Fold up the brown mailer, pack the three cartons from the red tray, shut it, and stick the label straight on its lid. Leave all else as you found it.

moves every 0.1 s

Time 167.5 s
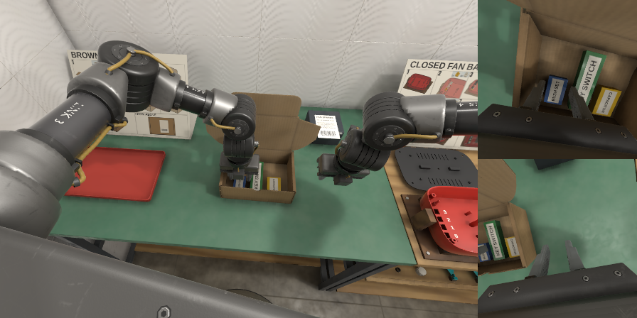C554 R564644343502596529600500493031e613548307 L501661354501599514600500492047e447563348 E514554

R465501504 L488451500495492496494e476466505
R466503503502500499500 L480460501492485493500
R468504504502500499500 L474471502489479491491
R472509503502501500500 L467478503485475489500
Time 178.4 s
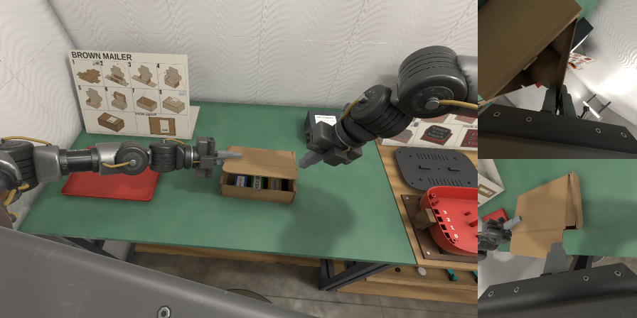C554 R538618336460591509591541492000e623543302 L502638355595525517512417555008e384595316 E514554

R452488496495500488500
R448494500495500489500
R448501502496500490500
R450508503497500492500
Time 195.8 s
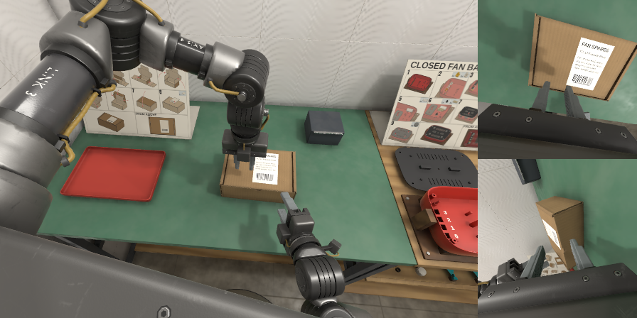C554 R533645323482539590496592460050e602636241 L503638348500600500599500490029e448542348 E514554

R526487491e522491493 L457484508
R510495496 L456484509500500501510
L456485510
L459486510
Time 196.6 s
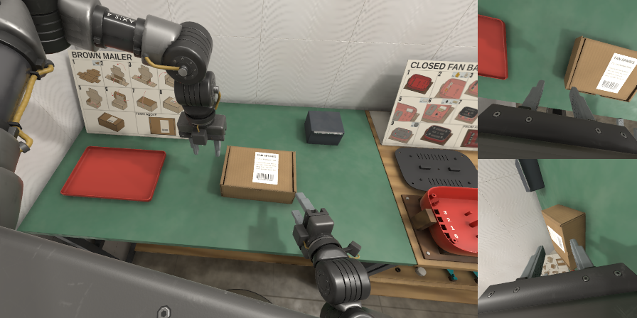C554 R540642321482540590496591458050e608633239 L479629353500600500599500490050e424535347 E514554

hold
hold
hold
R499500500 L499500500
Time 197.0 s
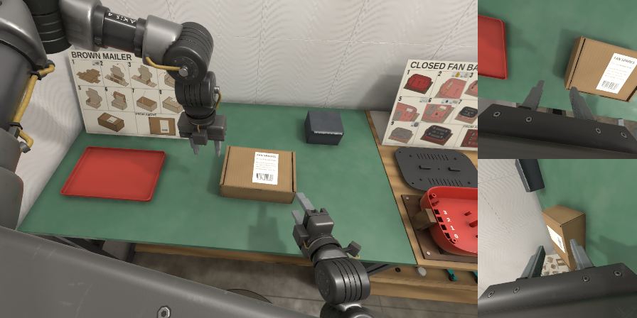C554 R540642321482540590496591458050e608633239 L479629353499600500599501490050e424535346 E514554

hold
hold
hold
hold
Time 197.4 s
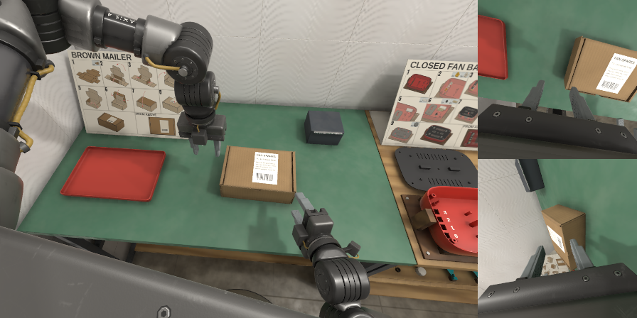C554 R540642321482540590496591458050e607634239 L478629353499600500599501490050e424535346 E514554

hold
hold
hold
hold
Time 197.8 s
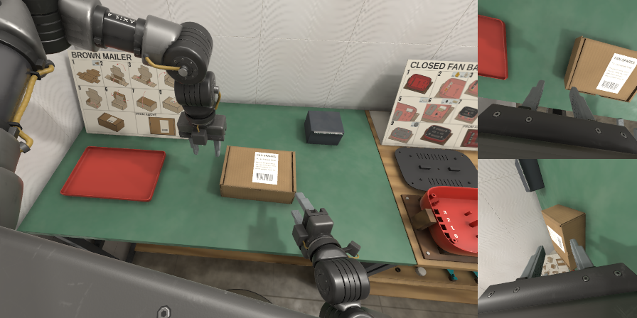C554 R540642321482540590496591458050e608634239 L478629353499600500599501490050e424535347 E514554

hold
hold
hold
hold
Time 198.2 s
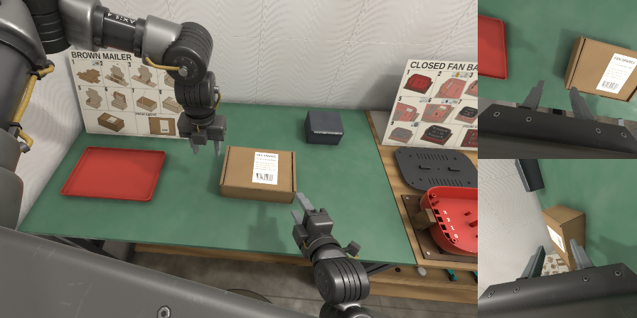C554 R540642321482540590496591458050e608634239 L478629353499600500599501490050e424535347 E514554

done
